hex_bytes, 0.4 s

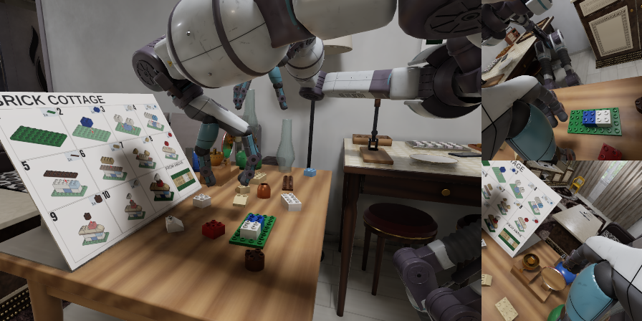R 64 26 905, 0 100 0, -100 0 8, 119, tips 21 -14 152, 30 130 154, 6 130 155. L -25 163 554, 2 100 0, -97 1 -23, 47, tips 21 -24 153, 33 -91 155, 9 -92 155. Camera 1024, 0 23 97, 100 -1 0

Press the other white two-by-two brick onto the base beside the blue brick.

8017FF80080080080000080080080080080080080080080046691D86B7F37F0229998800800800800800800800800800
